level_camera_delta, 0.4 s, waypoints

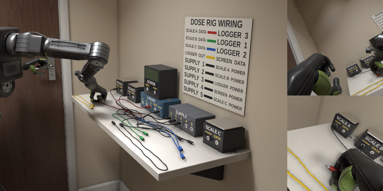R -262 506 1766, -13 97 19, 70 -5 71, 0, tips 18 35 105, 19 56 107, 7 43 72, -10 40 64, -21 39 58. L -554 335 1830, 79 59 17, -53 80 -28, 9, tips 18 -30 106, 17 -65 108, 6 -43 74, -10 -40 66, -22 -39 60. Base. Camera 504, 0 25 97, 100 -1 0

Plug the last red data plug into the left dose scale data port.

R500500500t503524485i505478484m500500495r500500497l501501496 L500500500500500500499t500500500i500500499m500500500r500500500l500500500 B500500500
